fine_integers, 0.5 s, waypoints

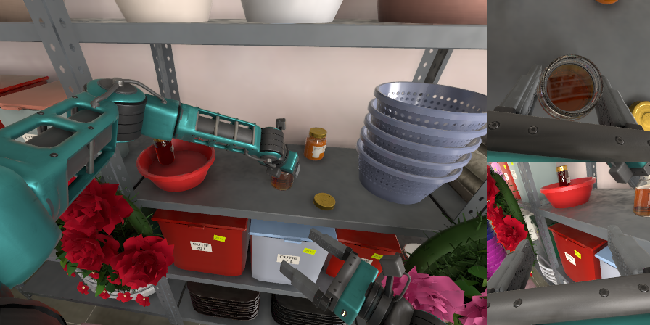R 401 83 959, 23 97 -1, 97 -23 1, 94. L 642 224 962, 67 4 -74, 5 -100 0, 67. Camera 116 46 1354, 71 43 -56, 52 -85 0
40098,8336,95936,-13837,-11013,-13770,9400,64245,22413,96185,-29141,-714,-11166,6736

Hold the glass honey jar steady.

40105,8338,95927,-13835,-11013,-13768,9400,64188,22436,98266,-29150,-720,-11145,5742
